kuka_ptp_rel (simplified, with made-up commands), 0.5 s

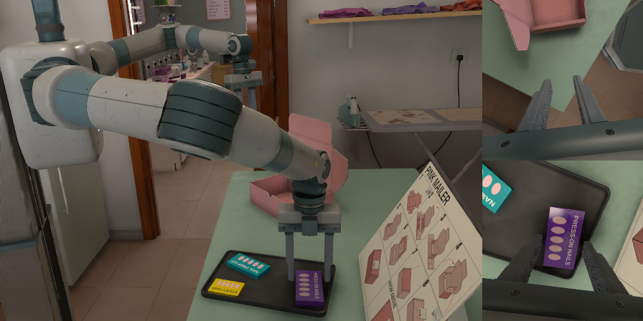R joints 94 60 -122 102 86 -61 -26, 555 -421 50, 0 1 -100, 93 -38 0, 68. L joints 103 45 -104 104 100 -78 -16, 608 225 250, 3 -10 -99, -96 -28 0, 36. Torso joints 799. Base. Camera 228 -1166 610, 23 92 -33, 96 -26 -6

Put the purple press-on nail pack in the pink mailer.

R: PTP_REL {A1 -1.79, A2 -0.55, A3 0.07, A4 -0.85, A5 -0.88, A6 1.35, A7 0.27}
L: PTP_REL {A1 0.02, A2 0.01, A3 0.00, A4 0.05, A5 -0.01, A6 0.00, A7 0.04}
